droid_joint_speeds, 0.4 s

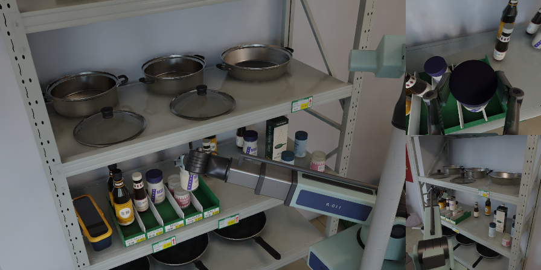R joints -53 102 77 76 -53 -77 67, 599 433 248, 83 -19 -53, -23 -97 -1, 67. Torso joints 628. Base. Camera -533 889 1075, 78 -36 -51, -44 -89 -5

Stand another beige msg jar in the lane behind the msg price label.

[-0.05, -0.18, 0.119, 0.119, -0.12, -0.32, 0.44, 0.40, 0.000, 0.000, 0.000, 0.000]
